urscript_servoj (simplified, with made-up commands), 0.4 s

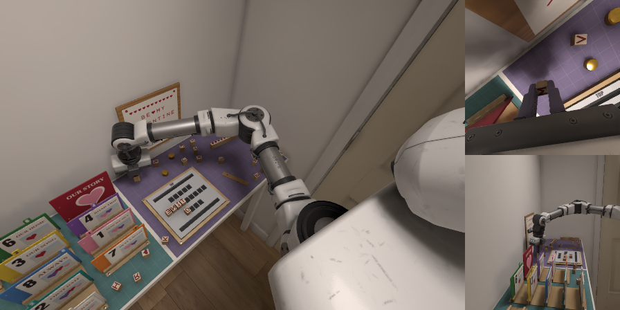R joints 19 97 -99 91 -90 79 -100, 765 239 54, 12 -1 -99, -13 -99 -1, 19. Torso joints 611. Base. Camera 218 287 780, 50 -43 -75, -52 -85 14
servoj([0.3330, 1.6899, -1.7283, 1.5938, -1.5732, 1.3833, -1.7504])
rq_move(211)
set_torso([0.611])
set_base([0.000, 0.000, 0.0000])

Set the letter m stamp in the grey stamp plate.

servoj([0.4720, 1.7667, -1.7107, 1.8419, -1.5212, 1.4438, -1.0665])
rq_move(255)
set_base([0.000, 0.000, -0.0003])
